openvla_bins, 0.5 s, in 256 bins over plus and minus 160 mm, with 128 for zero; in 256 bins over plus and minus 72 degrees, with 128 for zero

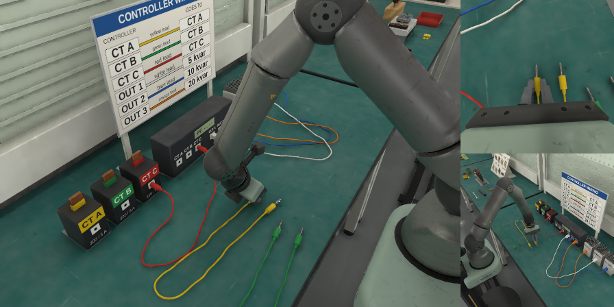R 62 113 929, 36 42 83, 73 43 -53, 13. Base. Camera 684, 0 -78 -62

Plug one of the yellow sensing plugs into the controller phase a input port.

125 114 118 128 124 124 0 128 128 128
